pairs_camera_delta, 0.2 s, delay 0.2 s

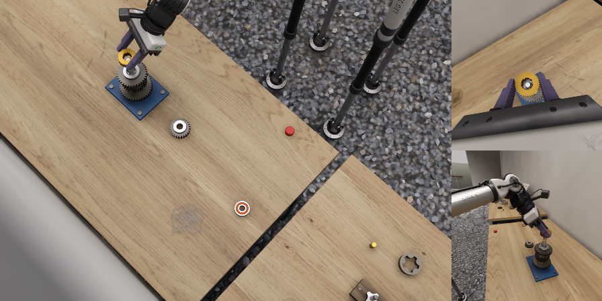R -255 -242 1459, -60 52 61, -46 -85 27, 47. Base. Camera 1528, 2 -32 -95

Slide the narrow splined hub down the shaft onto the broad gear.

position x=+0 y=+9 z=+27 rotation rx=-0.1 ry=-0.1 rz=+0.0 grip=-10 | base forward=+0 left=+0 turn_left=+0.0
